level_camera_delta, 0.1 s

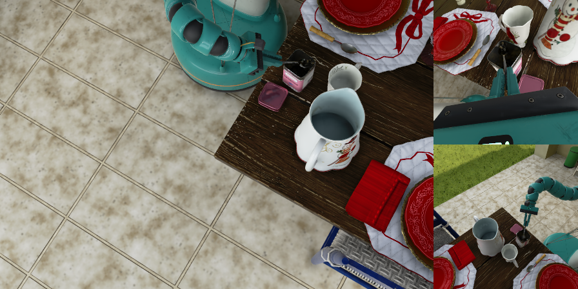R 50 1347 639, 77 64 3, 4 0 -100, 7. Camera 1488, -9 96 28, 100 9 0

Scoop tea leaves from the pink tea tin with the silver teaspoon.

R495507506500505482493
